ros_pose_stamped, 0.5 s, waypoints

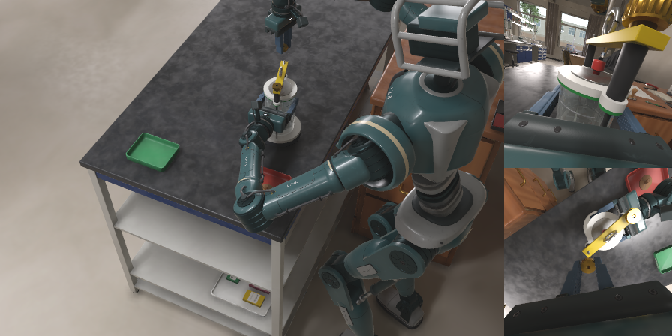R 521 7 302, -1 -1 -100, -5 100 -1, 25. L 490 52 149, 32 -95 2, -95 -32 0, 89. Base. Camera -423 1081 1415, 47 -46 -76, -72 -69 -3
right_pose: {position: {x: 0.5214, y: 0.0071, z: 0.3017}, orientation: {x: 0.027, y: -1.000, z: 0.006, w: 0.006}}
right_gripper: {position: 0.0246}
left_pose: {position: {x: 0.4902, y: 0.0523, z: 0.1486}, orientation: {x: 0.571, y: -0.406, z: 0.580, w: 0.415}}
left_gripper: {position: 0.0889}
base: {forward: 0.0000, left: 0.0000, turn_left: 0.000}

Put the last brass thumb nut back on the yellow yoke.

right_pose: {position: {x: 0.5232, y: 0.0086, z: 0.3018}, orientation: {x: 0.041, y: -0.999, z: 0.003, w: 0.004}}
right_gripper: {position: 0.0164}
left_pose: {position: {x: 0.4903, y: 0.0521, z: 0.1477}, orientation: {x: 0.572, y: -0.408, z: 0.578, w: 0.415}}
left_gripper: {position: 0.0800}
base: {forward: 0.0000, left: -0.0001, turn_left: 0.000}
